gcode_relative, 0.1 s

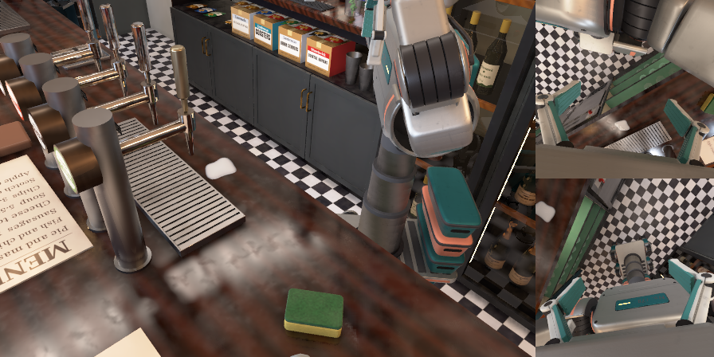R 342 19 343, 0 0 -100, 0 -100 0, 144. L 208 272 298, 0 0 -100, 0 100 0, 144. Camera 338 1171 649, 8 -78 -62, -100 -10 0

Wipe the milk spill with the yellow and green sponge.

T1 G91 G1 X0.2 Y0.1 Z0.5
